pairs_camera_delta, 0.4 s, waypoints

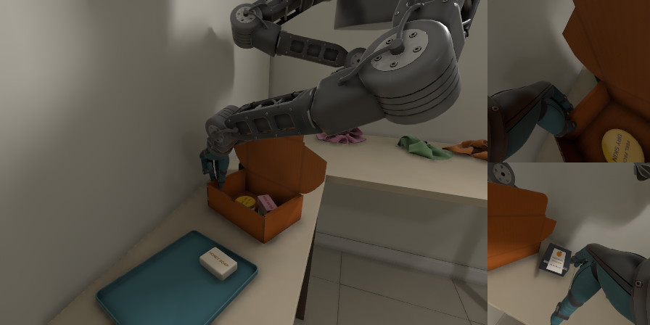R 219 -120 843, -4 96 28, -94 -13 32, 96, tips 15 -12 123, 21 106 124, 4 106 125, -13 107 122. L -73 57 755, 0 92 40, 46 35 -81, 6, tips 17 -35 124, 24 -57 126, 7 -54 125, -10 -43 56. Base. Camera 419, 0 -92 -40

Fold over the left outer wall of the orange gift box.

R: position x=+0 y=+0 z=+0 | L: position x=+2 y=-2 z=+2 rotation rx=-0.1 ry=+1.6 rz=+0.7 grip=-6 thumb thumb_x=-4 thumb_y=-12 thumb_z=-4 index index_x=-2 index_y=+9 index_z=-3 middle middle_x=-1 middle_y=+1 middle_z=-1 ring ring_x=+0 ring_y=+0 ring_z=+0 | base forward=+0 left=+0 turn_left=+0.0
